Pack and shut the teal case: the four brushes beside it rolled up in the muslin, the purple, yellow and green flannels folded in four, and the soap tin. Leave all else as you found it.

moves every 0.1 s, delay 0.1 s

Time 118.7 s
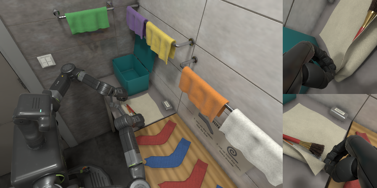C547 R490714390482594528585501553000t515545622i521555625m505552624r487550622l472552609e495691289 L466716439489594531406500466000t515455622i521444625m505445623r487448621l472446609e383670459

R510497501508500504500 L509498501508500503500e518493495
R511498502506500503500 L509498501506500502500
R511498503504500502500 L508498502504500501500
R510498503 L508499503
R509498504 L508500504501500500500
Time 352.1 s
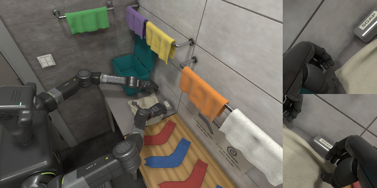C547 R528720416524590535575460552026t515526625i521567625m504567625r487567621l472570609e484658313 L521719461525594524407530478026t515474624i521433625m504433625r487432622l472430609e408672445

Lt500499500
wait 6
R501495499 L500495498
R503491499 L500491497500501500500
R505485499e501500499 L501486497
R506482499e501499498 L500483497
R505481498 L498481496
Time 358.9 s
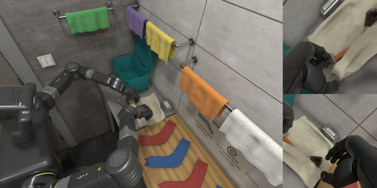C547 R501703396506598519576483563026t515526625i521567625m504567625r487567621l472570609e485635295 L483719435492600503406493468037t515479624i521427625m504427625r487427622l472424609e390664454

L499502498
L500500499
hold
hold
hold
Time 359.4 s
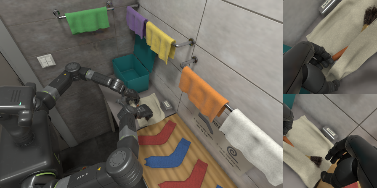C547 R501703396506598519576483563026t515526625i521567625m504567625r487567621l472570609e485635295 L483721434492600503406493468037t515479624i521427625m504427625r487427622l472424609e390665454

Lt500498500r501501500l500502500
L500499499t501494499i500502500m500501500r501503500l500504500
L501499500t500498500m500502500l500502500
Lt500498500i500501500m500501500r500504500l500504500
L502498500t500493499i500503500m500502500
Lt500497500i500504500m500504500r500504500l501505500
L502498500t500497500i500504500m500505500
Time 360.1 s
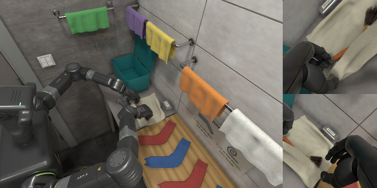C547 R501703396506598519576483563026t515526625i521567625m504567625r487567621l472570609e485635295 L484721435492600503406493468026t515472624i521431625m504430625r488432622l472430609e391665454

L502499500t500499501i500504500m500505500r500505500l500505500
Lt500498500i500504500m500505500
L501499500t500497500i500504500m500505500r500505500l500504500
L501499500500501500500t500496500i500504500m500505500
L502499500i500504500m500505500r500504500l500504500
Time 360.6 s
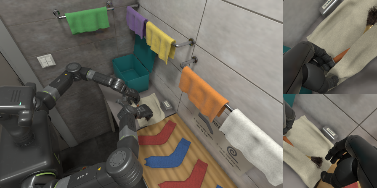C547 R501703396506598519576483563026t515526625i521567625m504567625r487567621l472570609e485635295 L485721436492600503405493468017t515469624i521437625m504438625r488439622l472436609e392665454

Lt500496500i500505500m500504500
L501498500t500496500i500505500m500505500r500504500l500505500
L501499500t500496500i500505500
L502499500t500496500i500505500m500505500r500505500l500505500
Lt500496500i500505500m500505500r500505500l500505500
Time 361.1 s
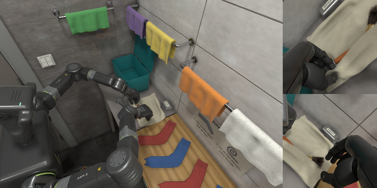C547 R501703396506598519576483563026t515526625i521567625m504567625r487567621l472570609e485635295 L486721436492600503405493469004t515464624i521444625m504445625r488444622l472442609e392665454

L501498499t500496500i500505500m500505500r500505500l500505500
Lt500496500i500506500m500505500r500506500l501505500
Lt500495500i500506499m500505500r500505500l501505500
L499499499t500493499i500506498
Lm500502499
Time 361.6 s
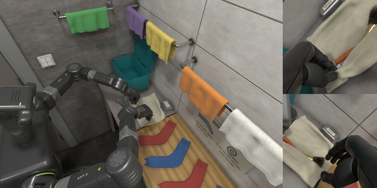C547 R501703396506598519576483563026t515526625i521567625m504567625r487567621l472570609e485635295 L487721436492600503405493469000t515462626i522449626m504451627r488452622l473450609e393665453

Lt501486495i499509497m500504497l500501500
Lt502479492i498512495m501506496
Lt502476490i498515494m501507496
hold
Lt502480492i498512495m500506497
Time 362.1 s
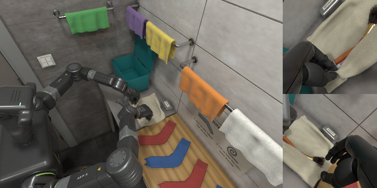C547 R501703396506598519576483563026t515526625i521567625m504567625r487567621l472570609e485635295 L487721436492600503405493469000t514460625i524451625m504451626r488453622l473451609e392665453

Lt502483494i496509496
Lt503483494
Li498510496
Lt504482494
Lt504482493
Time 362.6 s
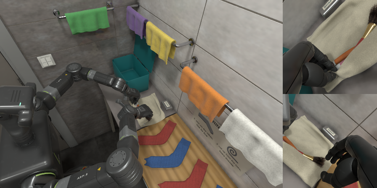C547 R501703396506598519576483563026t515526625i521567625m504567625r487567621l472570609e485635295 L487721436492600503405493469000t513460625i522450625m503450626r488453622l473451609e392665454

Li498511496
Lt504481493
Lm502507497
Lt504480493i498511496
Lt504479492
